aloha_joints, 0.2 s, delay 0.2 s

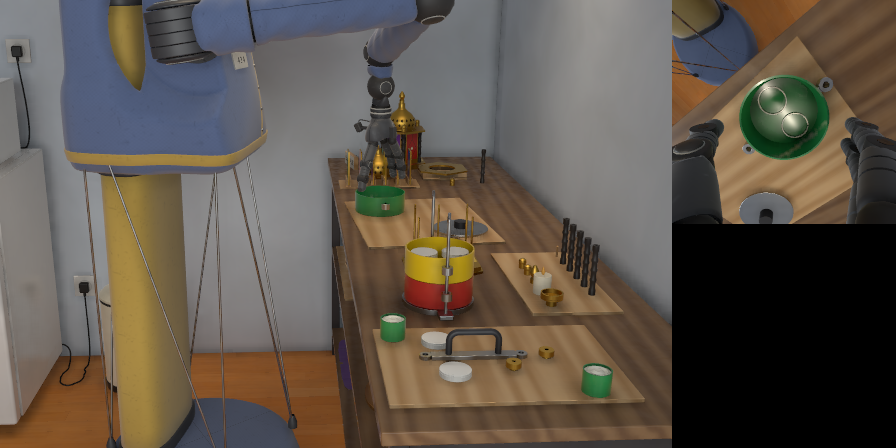R joints 99 -15 -108 106 -67 2 147, 455 314 105, 1 1 -100, 45 89 2, 152, tips 0 -92 176, 15 91 178, -15 91 178. Torso joints 745. Base. Camera 753 -2024 677, -17 94 -29, 98 18 0
[1.730, -0.255, -1.890, 1.850, -1.177, 0.033, 2.559, 1.00, 0.000, -0.092, 0.176, 0.015, 0.091, 0.178, -0.015, 0.091, 0.178, 0.745, 0.000, 0.000, 0.000]

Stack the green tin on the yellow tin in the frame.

[1.685, -0.273, -1.948, 1.822, -1.143, -0.010, 2.544, 1.00, 0.000, -0.092, 0.176, 0.015, 0.090, 0.178, -0.015, 0.091, 0.178, 0.743, 0.000, 0.000, 0.000]
